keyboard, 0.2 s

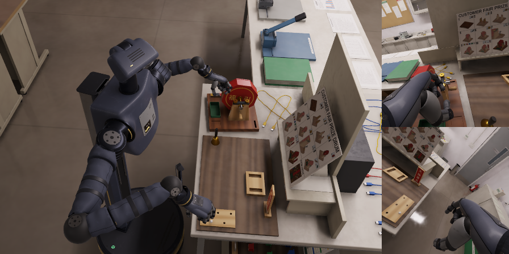R 59 1211 700, 0 100 0, 100 0 -7, 46, tips 15 5 125, 15 88 125, 6 44 74, -10 40 66, -21 39 59. L 191 1304 1468, 18 90 -41, -96 7 -26, 13, tips 17 -27 106, 17 -67 107, 7 -44 74, -10 -40 66, -22 -40 59. Base. Camera 1535, 1 73 69, 100 -2 0

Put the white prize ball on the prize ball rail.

L> a5 f12 s46 i2 e7 l1 x1
